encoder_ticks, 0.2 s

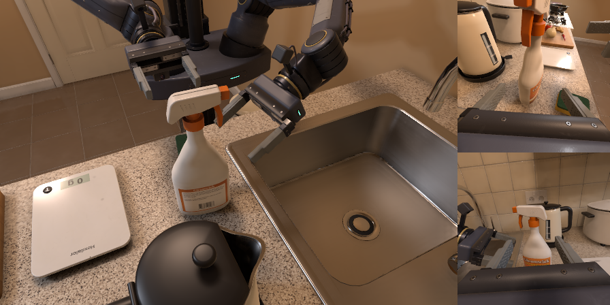R joints 62 28 72 129 -164 48 123, 548 -234 1128, 99 2 -12, 2 -100 0, 80. L joints 0 69 44 54 -4 45 -69, 643 -149 1046, 13 -87 -48, -99 -15 0, 107. Torso joints 525. Camera 1032 -329 1427, -66 27 -70, 41 91 -2
2748,2371,2870,3521,183,2597,3445,80,2052,2829,2550,2666,2005,2555,1259,107,525

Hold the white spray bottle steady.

2747,2370,2870,3523,184,2599,3445,80,2052,2827,2550,2668,2006,2555,1260,107,525
